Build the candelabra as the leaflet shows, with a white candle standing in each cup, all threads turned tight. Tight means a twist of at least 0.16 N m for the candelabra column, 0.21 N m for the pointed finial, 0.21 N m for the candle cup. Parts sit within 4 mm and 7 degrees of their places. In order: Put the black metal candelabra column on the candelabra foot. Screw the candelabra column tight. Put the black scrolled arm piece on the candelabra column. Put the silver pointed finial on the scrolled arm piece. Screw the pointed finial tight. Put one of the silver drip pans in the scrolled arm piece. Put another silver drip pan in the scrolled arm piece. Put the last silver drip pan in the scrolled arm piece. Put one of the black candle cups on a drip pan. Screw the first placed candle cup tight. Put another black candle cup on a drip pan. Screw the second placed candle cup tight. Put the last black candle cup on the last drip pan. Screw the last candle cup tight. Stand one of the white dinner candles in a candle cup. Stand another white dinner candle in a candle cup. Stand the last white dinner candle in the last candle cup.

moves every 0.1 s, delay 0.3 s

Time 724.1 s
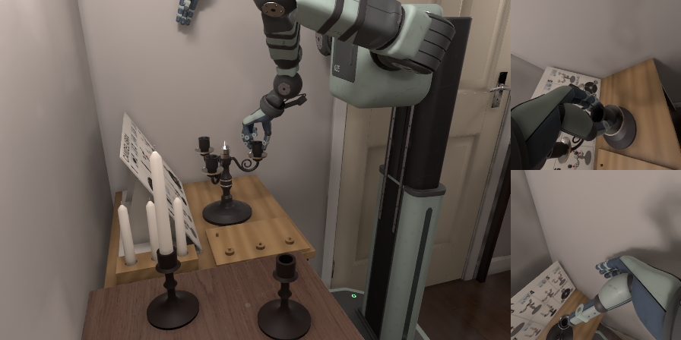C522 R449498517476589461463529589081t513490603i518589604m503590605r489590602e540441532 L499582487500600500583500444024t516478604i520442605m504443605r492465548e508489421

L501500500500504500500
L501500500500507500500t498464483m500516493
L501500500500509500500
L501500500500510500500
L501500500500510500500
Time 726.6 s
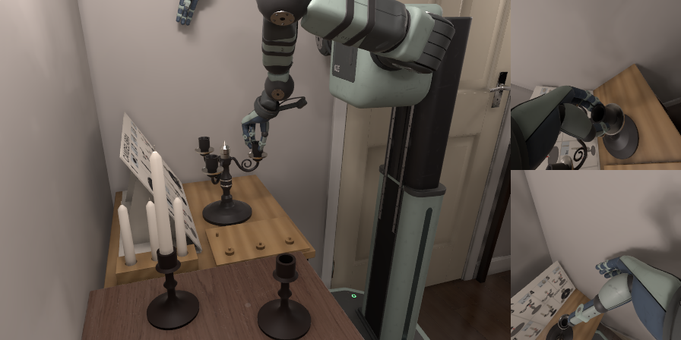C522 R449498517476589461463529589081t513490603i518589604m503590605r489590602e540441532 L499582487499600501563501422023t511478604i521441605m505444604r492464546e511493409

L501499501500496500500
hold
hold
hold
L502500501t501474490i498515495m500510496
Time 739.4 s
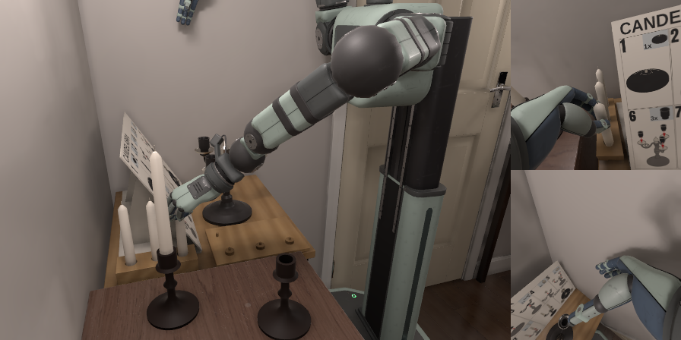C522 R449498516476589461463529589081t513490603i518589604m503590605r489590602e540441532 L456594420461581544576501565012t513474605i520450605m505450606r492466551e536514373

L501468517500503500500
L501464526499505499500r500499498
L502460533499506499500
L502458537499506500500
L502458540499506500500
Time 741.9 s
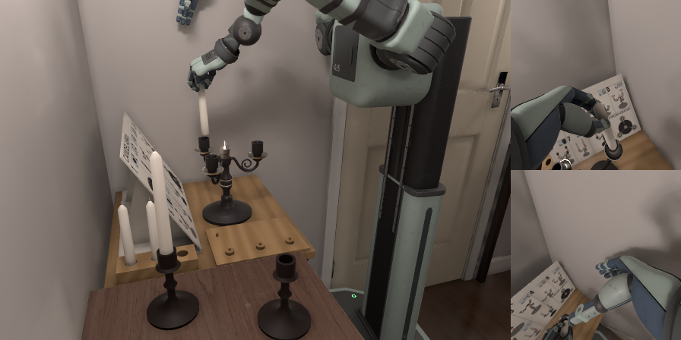C522 R449498517476589461463529589081t513490603i518589604m503590605r489590602e540441532 L461543498481584551594501534011t513474605i521450606m505450606r492464547e513478424

L496504497
L497503497
hold
hold
L502499500499500500500
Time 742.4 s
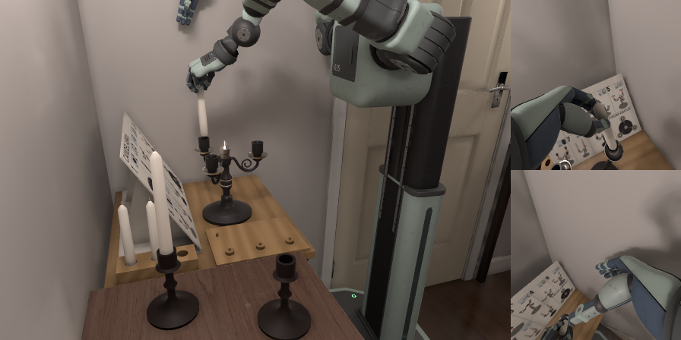C522 R449498517476589461463529589081t513490603i518589604m503590605r489590602e540441532 L460544498481584551594501534011t513474605i521450606m505450606r492464547e512479423

hold
hold
Lt500481493i498510496
hold
hold
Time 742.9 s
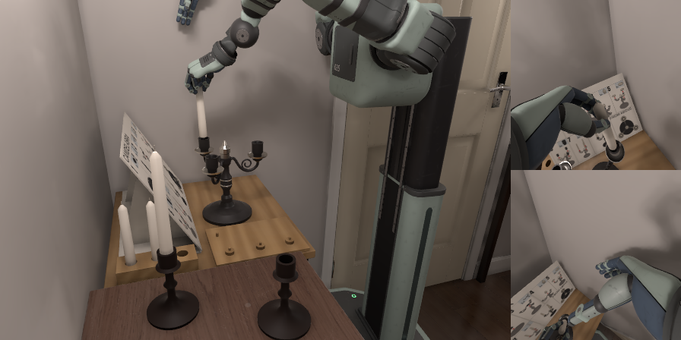C522 R449498517476589461463529589081t513490603i518589604m503590605r489590602e540441532 L460544498481584551594501534011t513474605i521450606m505450606r492464547e512479424

hold
hold
L502499499
hold
hold
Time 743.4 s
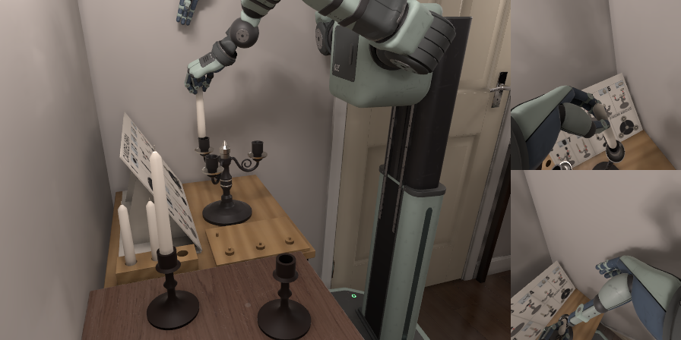C522 R449498517476589461463529589081t513490603i518589604m503590605r489590602e540441532 L460544497481584551594501534011t512474605i521451605m505450606r492464547e512479424

hold
L501500500
L501501500501500500500t502481493
L502503500
L502504500
L502504500
L501504500
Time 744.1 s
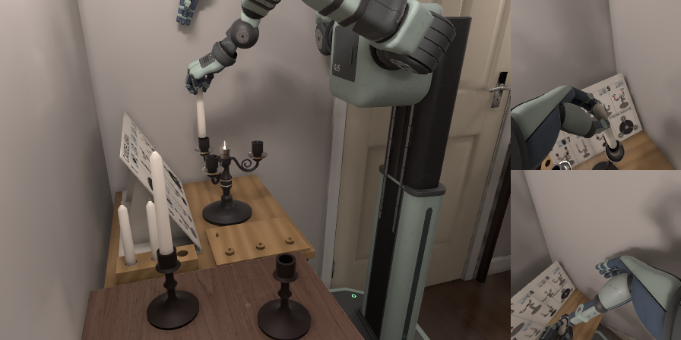C522 R449498517476589461463529589081t513490603i518589604m503590605r489590602e540441532 L460545497481584551594500534011t513474605i521451605m505450606r492464547e512479423

L501505500
L501505500
L502505500
L502504499e497507498
L502504499
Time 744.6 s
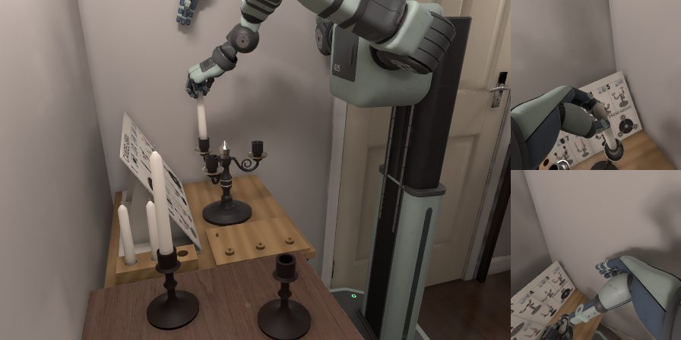C522 R449498517476589461463529589081t513490603i518589604m503590605r489590602e540441532 L460548498481584551594500534011t513474605i521451605m505450606r492464547e511481424

L501504500
L501505500
L501505500
L502504500
hold
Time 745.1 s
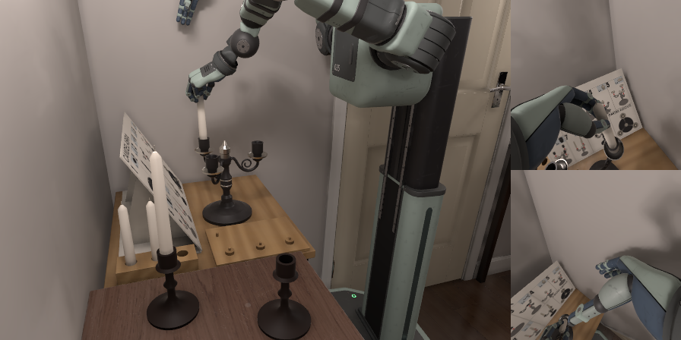C522 R449498517476589461463529589081t513490603i518589604m503590605r489590602e540441532 L460550498481584551594500534011t513474605i521451605m505450606r492464547e510483423

hold
hold
Lt501490498i498505499m500505498
Lt501500500i500501500m500501500
Lt500501500i500499500m500499500
hold
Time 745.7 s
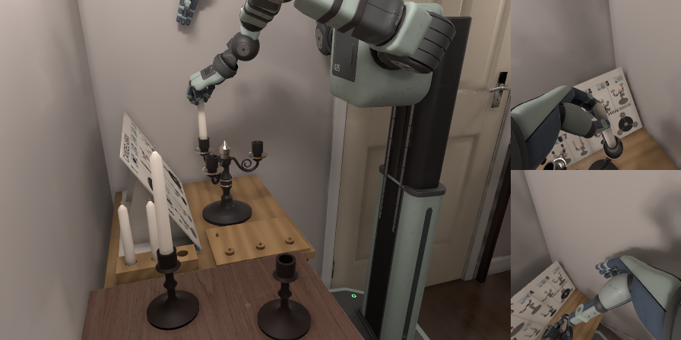C522 R449498517476589461463529589081t513490603i518589604m503590605r489590602e540441532 L460552498481584552594500534011t513474605i521451605m505450606r492464547e510484424

Lt500500499i500499500m500499500
Li500499500m500498500
Lt499504500i500495500m500494500
Lt499508500i500491500m500491499r500501504
Lt499509500i499489500m500490499r500502505
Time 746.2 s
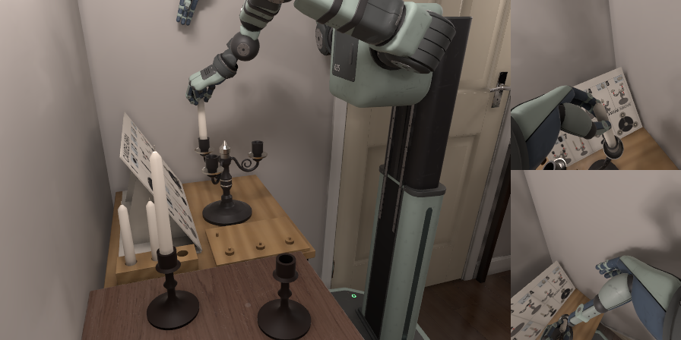C522 R449498517476589461463529589081t513490603i518589604m503590605r489590602e540441532 L460552498481584551594500534016t513477604i521449606m505448606r492464547e510484423

Lt500506500i499491500r500502506
Lt500502500r500501505
hold
hold
hold
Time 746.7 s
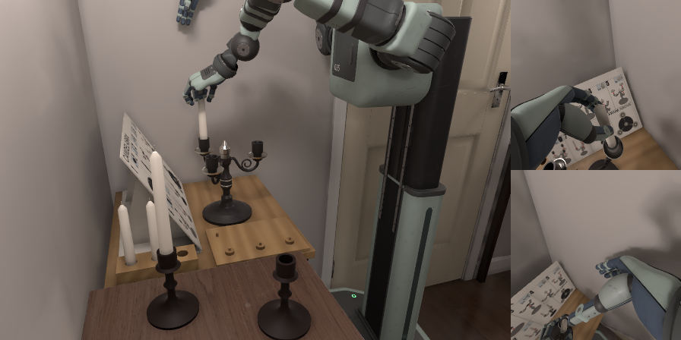C522 R449498517476589461463529589081t513490603i518589604m503590605r489590602e540441532 L460552498481584552594500534037t512486605i520436606m505437605r492467553e510484424

L502494497r500500501
L504486492
L506478486t500501500m500499500
L507474481
L504476473501498501500
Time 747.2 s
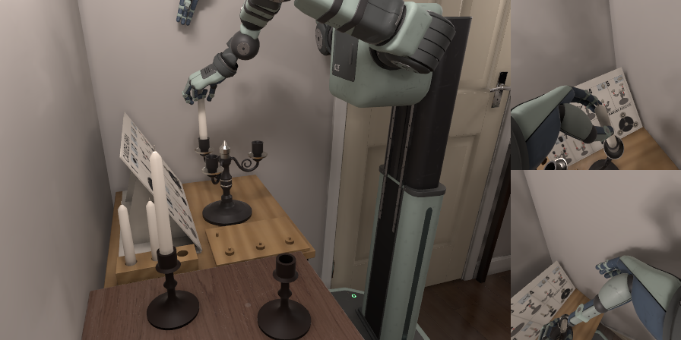C522 R449498517476589461463529589081t513490603i518589604m503590605r489590602e540441532 L460550497481584551594500534037t512486605i520436606m505436605r492467555e510483423

L499482461501496501500
L495491452501495500500e515503460
L493497447501495500500e516509457
L493503446500495500500e517513458
L493506446500495501500
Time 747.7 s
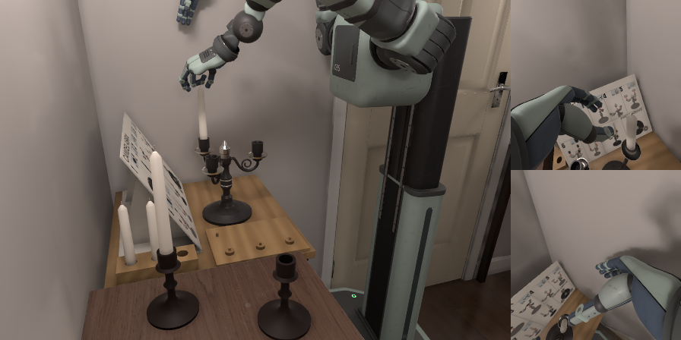C522 R449498517476589461463529589081t513490603i518589604m503590605r489590602e540441532 L460539480478583551593501538038t512486605i520436606m505435605r492467556e518477407

L494509448501495501500
L494511449501495501500
L494514449501495500500
L493518450501494500500
L493522452501494501500
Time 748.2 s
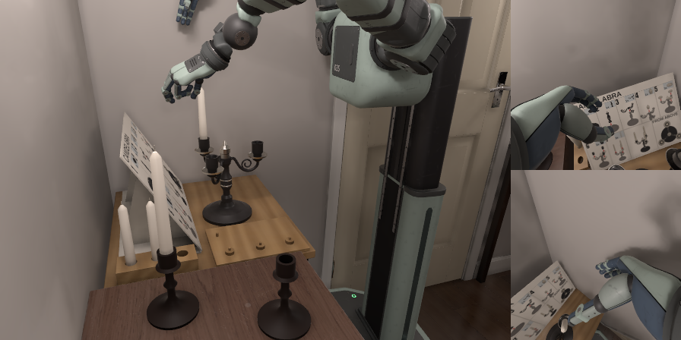C522 R449498517476589461463529589081t513490603i518589604m503590605r489590602e540441532 L455543452473582550589501546038t512486605i520436606m505435605r492467556e528485386

L494525454500495501500
L494530457500495501500e514527482
L495534461501495501500
L496539465501494501500
L497543470501494501500
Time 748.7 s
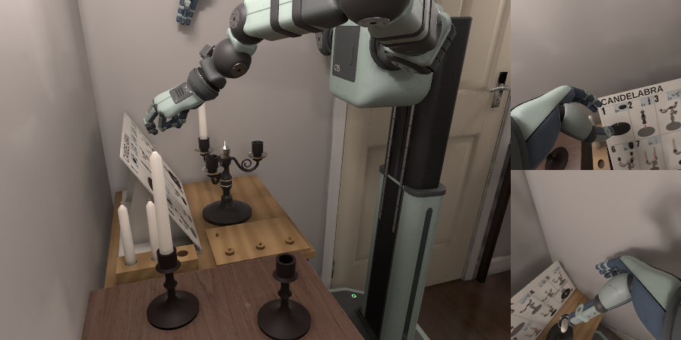C522 R449498516476589461463529589081t513490603i518589604m503590605r489590602e540441532 L451555427467581548584501555038t512486605i520436606m505435605r492467556e538496374

L497546478500495501500
L498547485500495500500
L499540491501496500500
L500531495501497501500
L501519497500498501500
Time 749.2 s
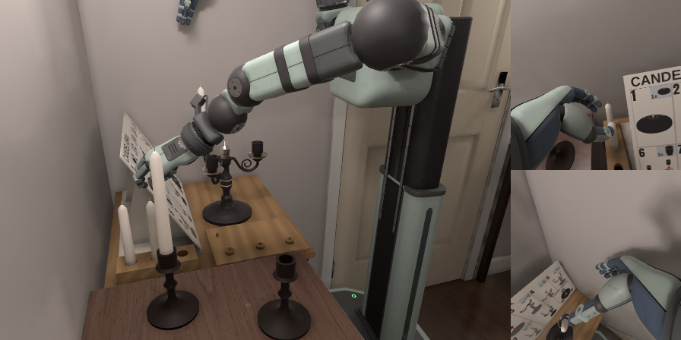C522 R449498516476589461463529589081t513490603i518589604m503590605r489590602e540441532 L448578412462580546578501563038t512486605i520436606m505435605r492467556e540508371

hold
hold
hold
hold
hold
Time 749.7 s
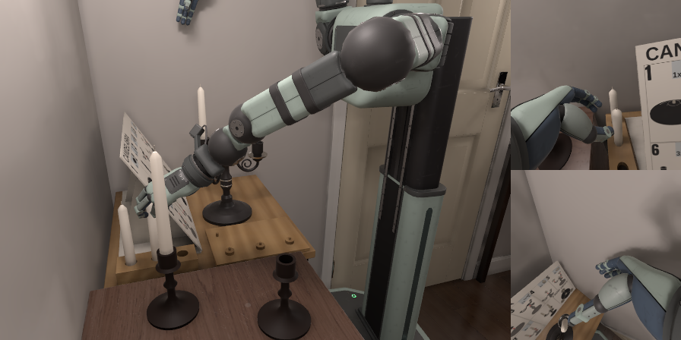C522 R449498516476589461463529589081t513490603i518589604m503590605r489590602e540441532 L448587410460580545576501565038t512486605i520436606m505435605r492467556e538513371

hold
hold
L500499502
hold
L500499502
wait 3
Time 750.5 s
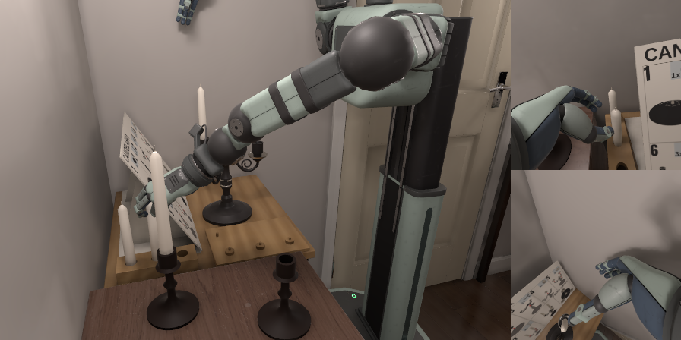C522 R449498516476589461463529589081t513490603i518589604m503590605r489590602e540441532 L447587410460580545576501565038t512486605i520436606m505435605r492467556e538513372

L500501502
L499502503
L499503504
L499504504
L499504504
L499503504
L499503504
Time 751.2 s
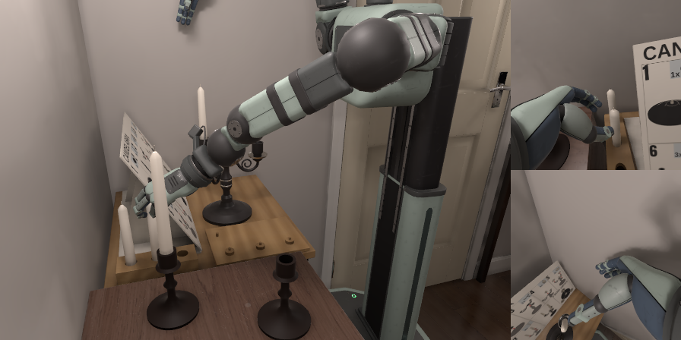C522 R449498516476589461463529589081t513490603i518589604m503590605r489590602e540441532 L447588411460580545576501565038t512486605i520436606m505435605r492467556e536514373

L498503504
L498504504
L499504504e497506502
L499504504
L499503503
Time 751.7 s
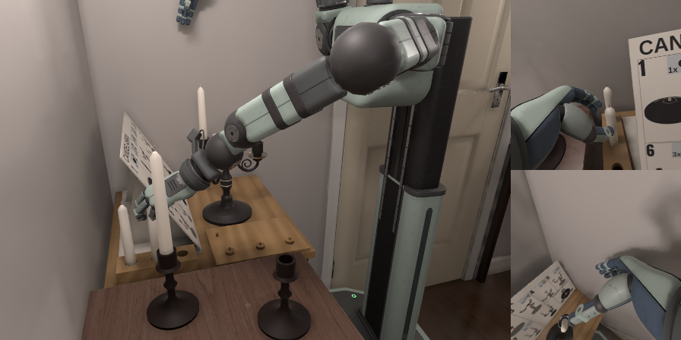C522 R449498516476589461463529589081t513490603i518589604m503590605r489590602e540441532 L445591413460580545576501565038t512486605i520436606m505435605r492467556e534515374

L499503503
L499504503t500498500i500503500m500502500
L498504504t500495500i500506500m500505500
L498503504t500495500i500506500
L499503503t500495500i500506500m500505500
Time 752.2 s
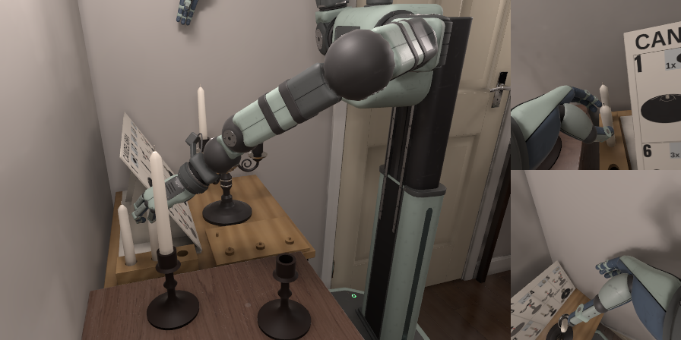C522 R449498516476589461463529589081t513490603i518589604m503590605r489590602e540441532 L444593414460580546576501565038t512486605i520436606m505435605r492467556e533517375

L499503503t500495500i500506500m500505500
Lt500496500i500506500m500505500
Lt500495500i500507500m500505500
Lt500495500i500507500m500505500
Lt500495500i500507500m500505500
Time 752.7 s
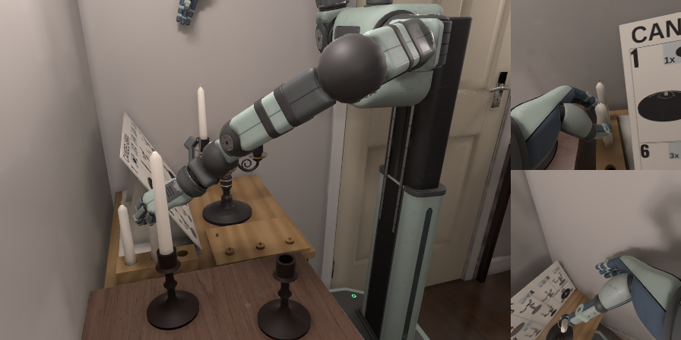C522 R449498516476589461463529589081t513490603i518589604m503590605r489590602e540441532 L443595416460580546576501565023t512479605i520445606m505443605r492467556e531518377

Lt500500499i500502499m500505500
Lt500497500i499504499m500501500
L501500501t501490498i499506498m500502499r500500499
Lt502483495i498508497m500505497r500500497
Lt502480493i498511496m500507496
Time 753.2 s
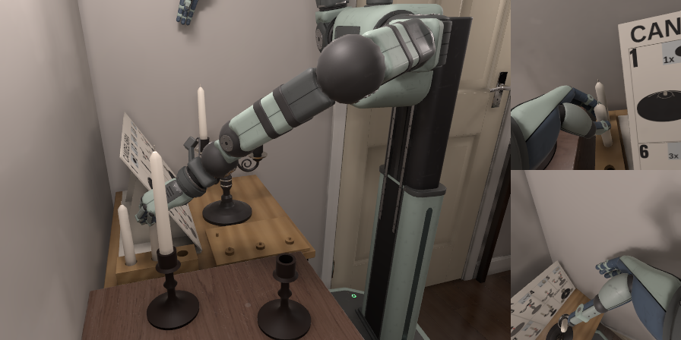C522 R449498516476589461463529589081t513490603i518589604m503590605r489590602e540441532 L443595416460580546576501565014t512477605i520451606m505449606r492467556e531518377

Lr500500497
L501498501m500508497r500500498
L501490501r500500498
L501480500r500500498
L501474501
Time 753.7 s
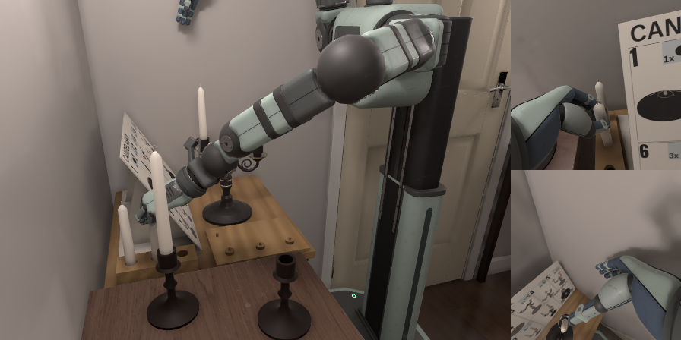C522 R449498516476589461463529589081t513490603i518589604m503590605r489590602e540441532 L443596416460580546576501565011t513474604i521452606m505449605r492466552e531518377

L502472502500501500500m499509496r500500498
L505467508500502500500
L508462514499503499500
L511455520499503499500t503483494r500499499e506479498
L514452524499504499500
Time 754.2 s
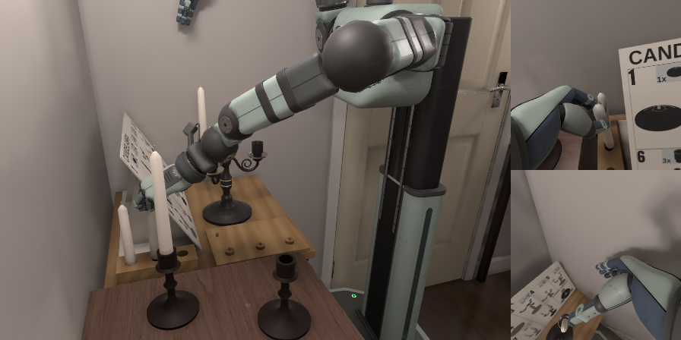C522 R449498516476589461463529589081t513490603i518589604m503590605r489590602e540441532 L444585416461580546577501564011t512474604i521453606m505449605r492466549e534511374

L517451527499504499500
L518454529499504499500r500499499
L519456533499504499500
L520459536499504499500
L523464538499504499500
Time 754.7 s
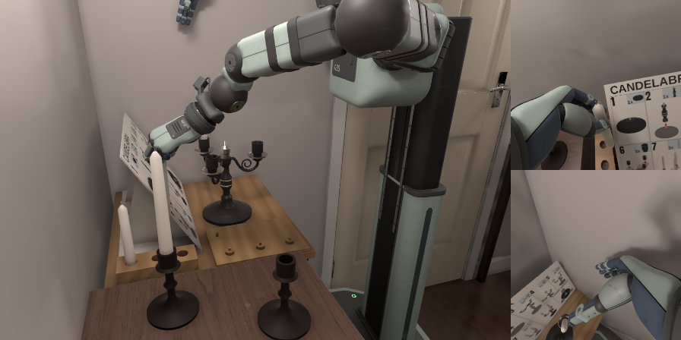C522 R449498516476589461463529589081t513490603i518589604m503590605r489590602e540441532 L451562427465581547581501559011t512474604i521453606m505449605r492465548e536498375

L525469541499504499500e489474520
L526479543499504499500e485477525
L525488543499504499500e483479528
L521497535e484485526
L515501525499502500500
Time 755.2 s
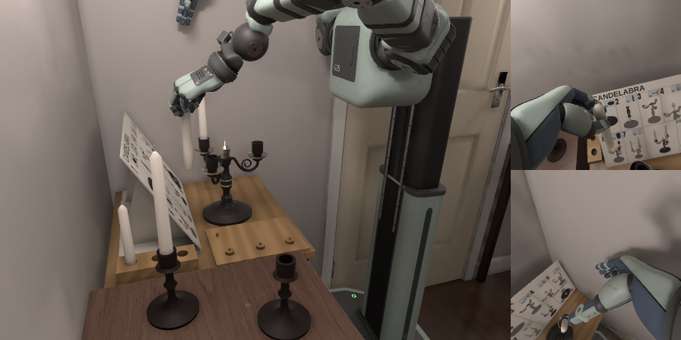C522 R449498517476589461463529589081t513490603i518589604m503590605r489590602e540441532 L463543446469582548585501553011t512474604i521453606m505449605r492465547e531484384

L508502513
hold
hold
hold
hold
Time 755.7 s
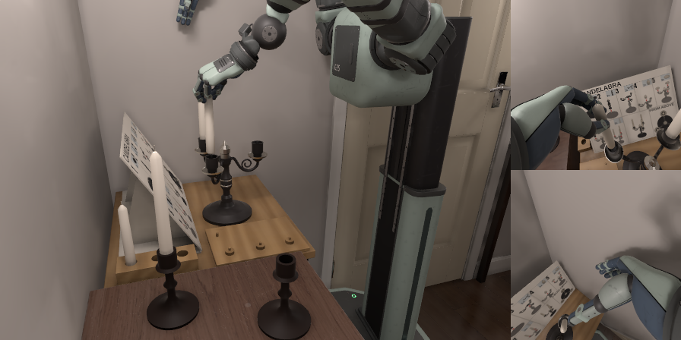C522 R449498517476589461463529589081t513490603i518589604m503590605r489590602e540441532 L471542459472583548587501550011t512474604i521453606m505449605r492465547e526478393

L502499501
hold
hold
L500502502
L499504503
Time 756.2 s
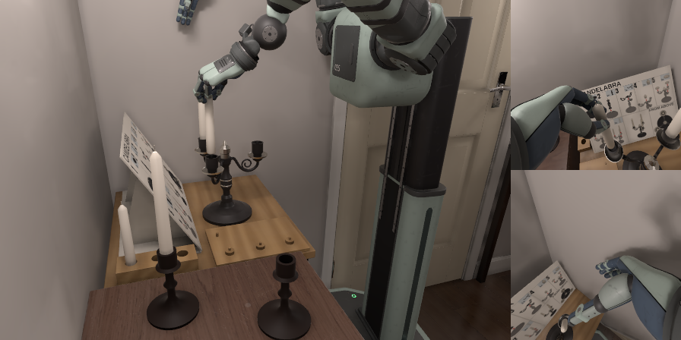C522 R449498517476589461463529589081t513490603i518589604m503590605r489590602e540441532 L471542459472583548587501550011t512474604i521453606m505449605r492465547e526478393

L499503502t504483494r499499499
hold
hold
hold
Lt502485496i497509497m500507497
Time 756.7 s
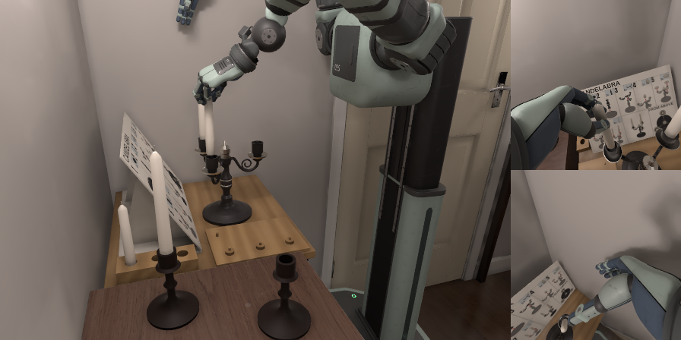C522 R449498517476589461463529589081t513490603i518589604m503590605r489590602e540441532 L470544460472583548587501549011t513474604i521453606m505449605r491464547e525479393

Lt502488497i498508497m500506497
hold
Lt502487496
Lt502486496i498507498
hold
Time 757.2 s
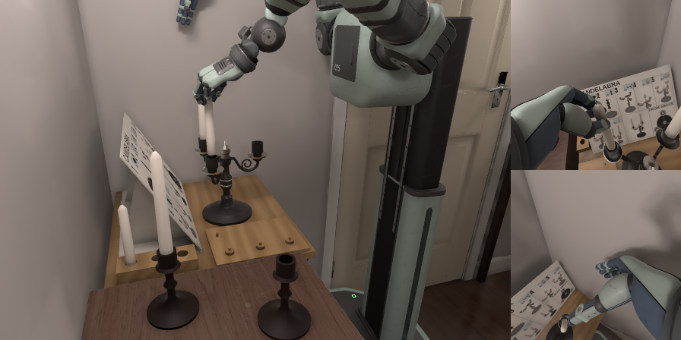C522 R449498517476589461463529589081t513490603i518589604m503590605r489590602e540441532 L470544460472583548587501550011t513475605i520453606m505449605r491464546e525479393

L502500500
hold
hold
hold
hold
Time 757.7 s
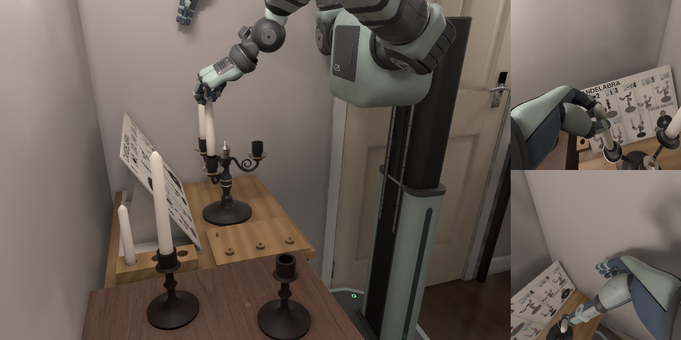C522 R449498517476589461463529589081t513490603i518589604m503590605r489590602e540441532 L470544460472583548587501550012t513475605i521453606m505449605r491464546e525479393

L501501501
L500502502
L500503502
L501504501
L501505501
L501505501
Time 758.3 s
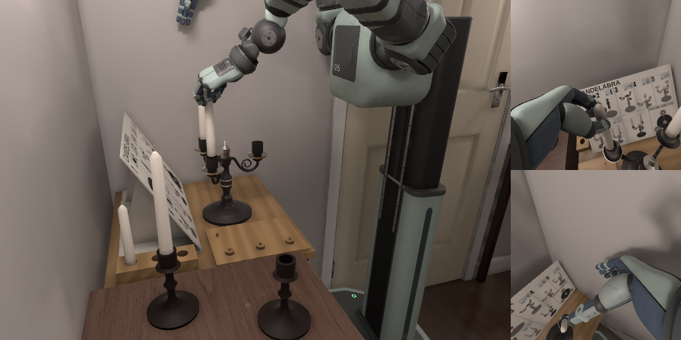C522 R449498517476589461463529589081t513490603i518589604m503590605r489590602e540441532 L470545460472583548587501550012t513475605i521453606m505449605r491464546e525480394

L501504501
L502505501
L502505501
L501505501
L501505500
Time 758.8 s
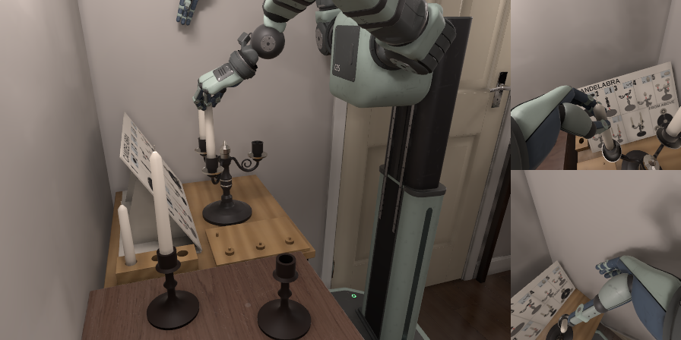C522 R449498517476589461463529589081t513490603i518589604m503590605r489590602e540441532 L470547460472583548587501550012t513475605i521453606m505449605r491464546e524481394

L501505500i498508497m499505498
L502505500
L502504501
hold
hold
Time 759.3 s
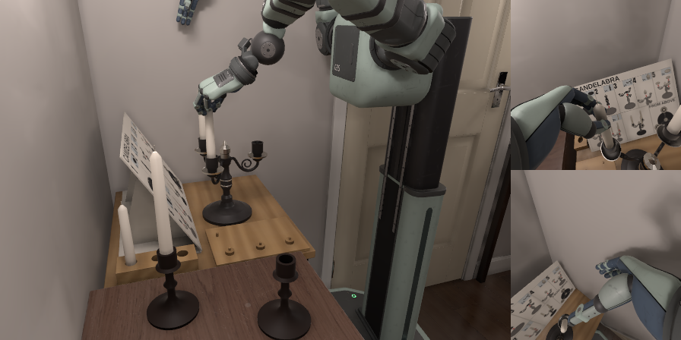C522 R449498517476589461463529589081t513490603i518589604m503590605r489590602e540441532 L470551460472583548587501550011t513475605i520453606m505449605r491464546e523483394

L501500500
hold
hold
Lt501493498i499504498m500502499
Lt499500500i500501500m500501500
Lt500501500i500499500m500499500
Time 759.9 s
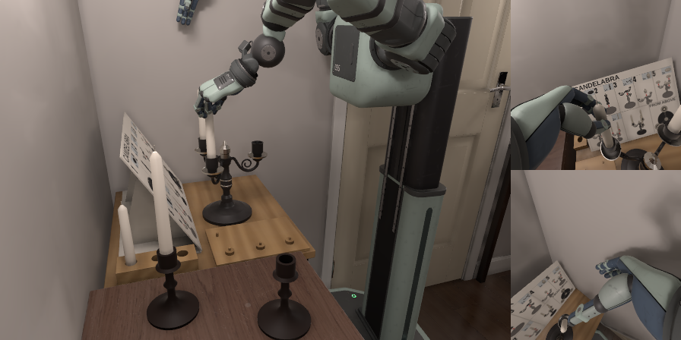C522 R449498517476589461463529589081t513490603i518589604m503590605r489590602e540441532 L470551460472583548587501550011t513475605i520453606m505449605r491464546e522483394

hold
Lt500501500i500499500m500499500
Li500499500m500498500
Lt500505500i499495500m500494500
Lt500507499i499490499m500491500r500501504
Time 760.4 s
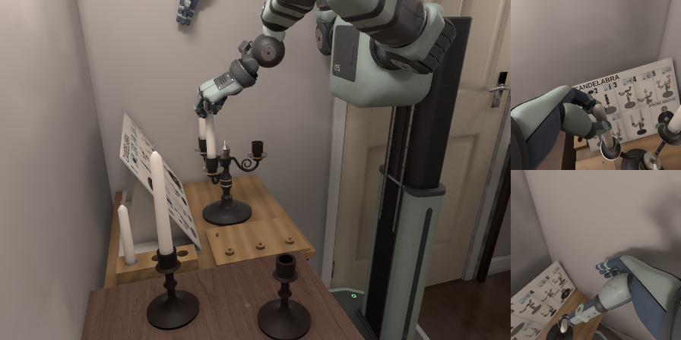C522 R449498517476589461463529589081t513490603i518589604m503590605r489590602e540441532 L470551460472583548587501550015t513477605i521451606m505448605r491464546e522483394

Lt500509499i499486499m500489500r500501505
Lt500506499m500493500
Lt500502500i500494500r501501504
Lr501501504
L503495498m501500500
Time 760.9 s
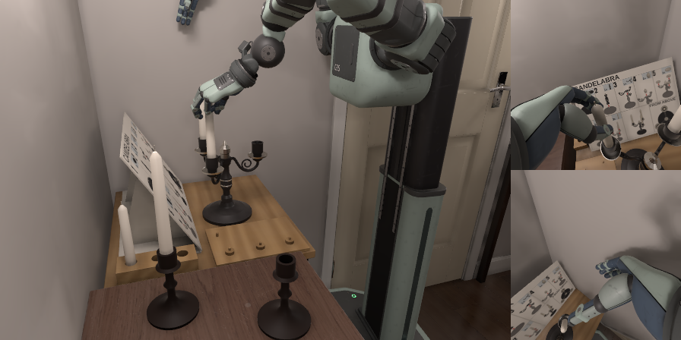C522 R449498517476589461463529589081t513490603i518589604m503590605r489590602e540441532 L470552460472583548587501550036t513486604i520438605m505437605r491465551e522483394

L506487494t500499500r500501502
L507479488t500500501i500499500m500499500
L506475483
L498479476501499500500t500501500e522502476
L485487468501498500500e520513473
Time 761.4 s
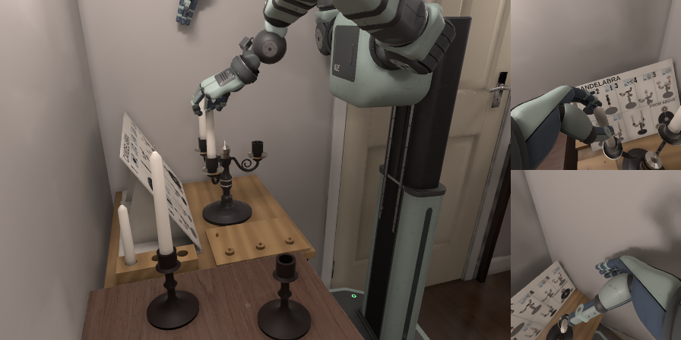C522 R449498517476589461463529589081t513490603i518589604m503590605r489590602e540441532 L471547458472583548587501550037t513486604i520436605m505436605r492466555e526481391

L474498462501497500500e517521474
L470508460501496501500
L470517461501496501500
L472523463501497501500
L475528466501497501500
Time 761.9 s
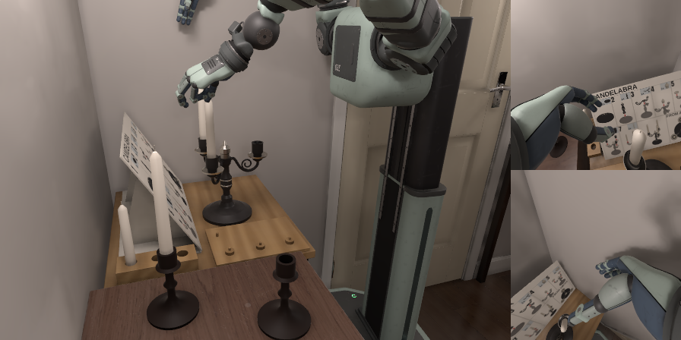C522 R449498516476589461463529589081t513490603i518589604m503590605r489590602e540441532 L462543441469582548585500553039t513487604i520435605m505435605r492467555e536487379

L477532468501496501500
L477535470501496501500
L478538472501497501500
L480540474501497502500
L482542476501496502500
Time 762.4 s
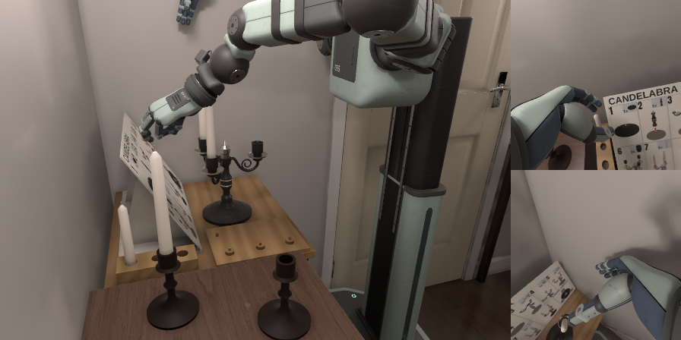C522 R449498516476589461463529589081t513490603i518589604m503590605r489590602e540441532 L448558423465581548581500559039t513487604i520435605m505435605r492467555e537499374

L484542478501496501500e489527504
L486541480501497501500
L488536484501497501500
L492527489
L495514495
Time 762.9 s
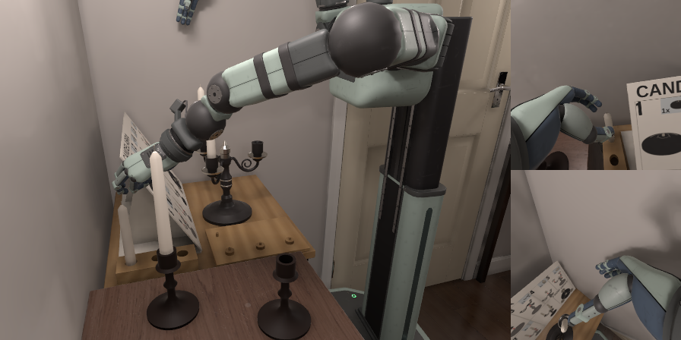C522 R449498516476589461463529589081t513490603i518589604m503590605r489590602e540441532 L438578411462579547578500563039t513487604i520435605m505435605r492467555e534509374

L499505498
hold
hold
hold
hold
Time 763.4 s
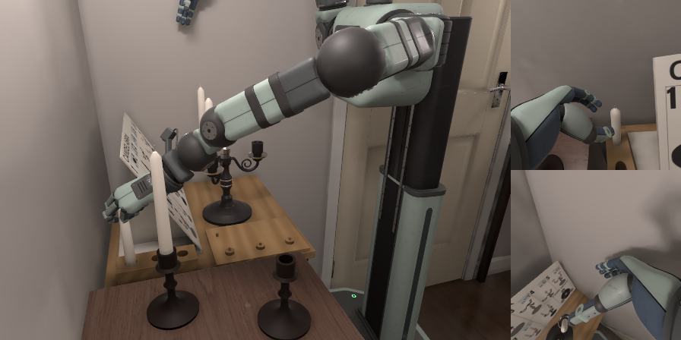C522 R449498516476589461463529589081t513490603i518589604m503590605r489590602e540441532 L434588406460579547576500565039t513487604i520435605m505435605r492467555e531516376

hold
hold
L500499502
hold
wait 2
L500499502
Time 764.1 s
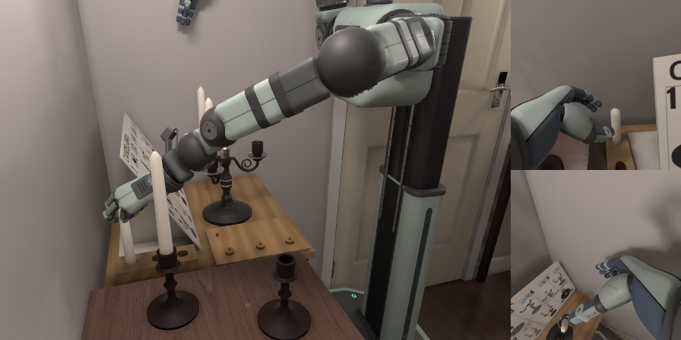C522 R449498516476589461463529589081t513490603i518589604m503590605r489590602e540441532 L434588407460579547576500565039t513487604i520435605m505435605r492467555e531516377

L499501503
L499502504
L499503504500500501500
L498503504
L498503504
L499502504
L499503504
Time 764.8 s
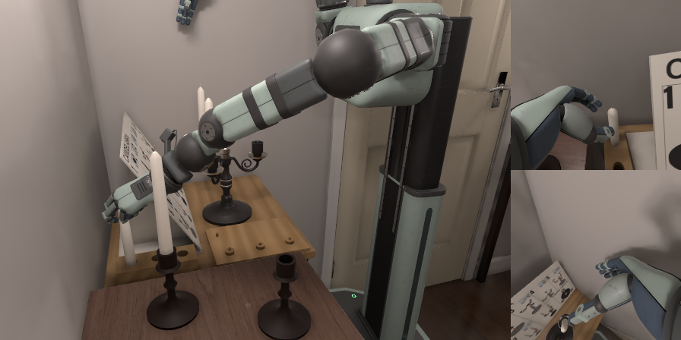C522 R449498516476589461463529589081t513490603i518589604m503590605r489590602e540441532 L433589408460578547576500565039t513487604i520435605m505435605r492467555e530517378

L499503503
L498503503
L498503503
L499503504
L499503504
